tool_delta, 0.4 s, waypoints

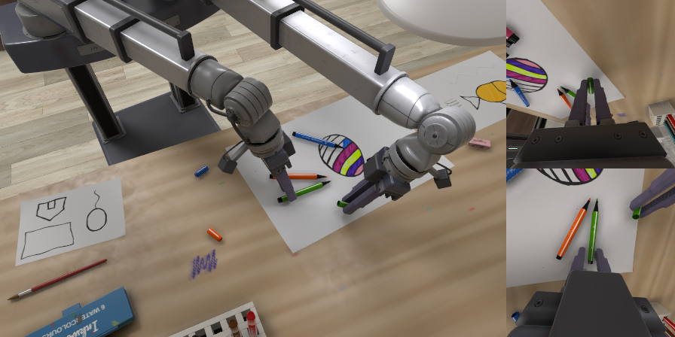R 50 618 397, 30 95 -10, 38 -22 -90, 21. L 168 609 357, -42 91 3, -6 0 -100, 12. Camera 641, -3 80 59, 100 3 0

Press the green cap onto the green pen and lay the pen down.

R502509492519523508500 L500500500500500500495
